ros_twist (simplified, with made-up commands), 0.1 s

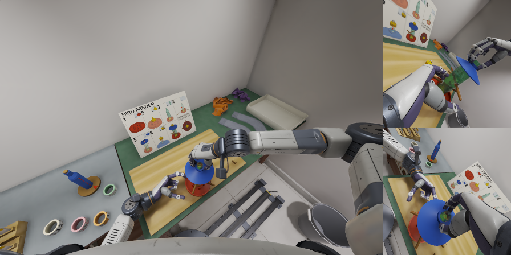R 387 -39 216, -2 1 -100, 40 92 0, 36, tips 15 20 124, 24 72 125, 6 71 125, -10 43 56, -22 42 51. L 336 37 113, -8 -99 -10, -100 8 1, 78, tips 16 0 125, 24 -93 125, 7 -93 125, -10 -40 66, -22 -39 59. Base. Head -1 47. Camera 130 -1 732, 68 -1 -73, -1 -100 0

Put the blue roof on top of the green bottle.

right_twist: {linear: {x: 0.000, y: 0.001, z: 0.020}, angular: {x: 0.00, y: 0.00, z: 0.00}}
right_gripper: {position: 0.044}
right_thumb: {thumb_x: -0.001, thumb_y: -0.026, thumb_z: 0.001}
right_index: {index_x: 0.001, index_y: 0.028, index_z: 0.000}
right_middle: {middle_x: 0.000, middle_y: 0.028, middle_z: 0.001}
right_ring: {ring_x: 0.002, ring_y: 0.002, ring_z: 0.012}
right_little: {little_x: 0.000, little_y: 0.000, little_z: 0.000}
left_twist: {linear: {x: 0.000, y: 0.000, z: 0.000}, angular: {x: 0.00, y: 0.00, z: 0.00}}
left_gripper: {position: 0.079}
left_thumb: {thumb_x: 0.000, thumb_y: 0.000, thumb_z: 0.000}
left_index: {index_x: 0.000, index_y: 0.000, index_z: 0.000}
left_middle: {middle_x: 0.000, middle_y: 0.000, middle_z: 0.000}
left_ring: {ring_x: 0.000, ring_y: 0.000, ring_z: 0.000}
left_little: {little_x: 0.000, little_y: 0.000, little_z: 0.000}
cmd_vel: {linear: {x: 0.000, y: 0.000}, angular: {z: 0.00}}
head: {pan: 0.00, tilt: 0.00}
